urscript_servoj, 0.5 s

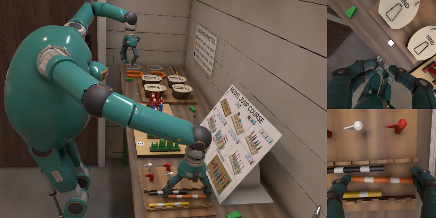R joints 63 82 -70 58 111 -76 -14, 460 -570 25, 1 17 -99, 100 2 1, 123, tips 0 -70 145, 12 68 147, -12 71 146. L joints 88 103 -68 132 -72 86 4, 316 332 189, 1 0 -100, 70 -72 1, 28, tips 0 23 145, 12 -22 146, -12 -22 147. Torso joints 479. Base. Camera 203 -1318 685, 18 89 -42, 98 -16 9
servoj([1.1083, 1.4308, -1.2208, 1.0128, 1.9457, -1.3252, -0.2528]) # right
rq_move(7) # right
set_thumb([0.000, -0.070, 0.145]) # right
set_index([0.012, 0.068, 0.147]) # right
set_middle([-0.012, 0.071, 0.146]) # right
servoj([1.5406, 1.8006, -1.1865, 2.2973, -1.2597, 1.4980, 0.0642]) # left
rq_move(199) # left
set_thumb([0.000, 0.023, 0.145]) # left
set_index([0.012, -0.022, 0.146]) # left
set_middle([-0.012, -0.022, 0.147]) # left
set_torso([0.479])
set_base([0.000, 0.000, 0.0000])

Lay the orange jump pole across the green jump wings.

servoj([1.1149, 1.4461, -1.2159, 1.0324, 1.9433, -1.3326, -0.2507]) # right
rq_move(46) # right
set_thumb([0.000, -0.061, 0.149]) # right
set_index([0.012, 0.063, 0.150]) # right
set_middle([-0.012, 0.061, 0.150]) # right
rq_move(198) # left
set_thumb([0.000, 0.024, 0.145]) # left
